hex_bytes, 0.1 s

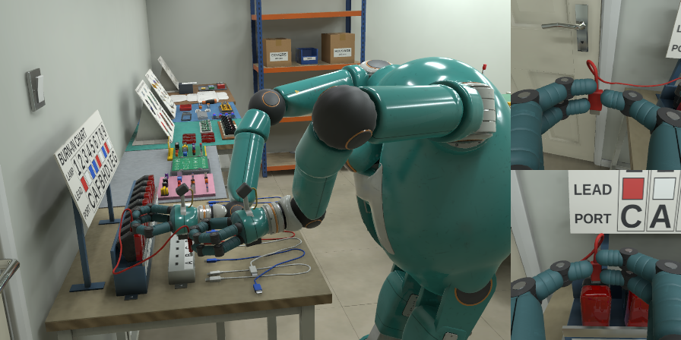R -291 431 1073, -99 -3 -14, -13 -5 99, 4, tips 0 -12 129, 12 8 130, -12 11 131. L -137 398 896, -96 12 -27, -27 2 96, 7, tips 0 13 131, 12 -8 133, -12 -13 132. Base. Camera 587, -1 29 96, 100 4 0

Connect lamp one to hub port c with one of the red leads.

7F07FD8097FF7E0801FF7800800800800800800800800800800800800800800800FFF800800800800800800800800800800800800
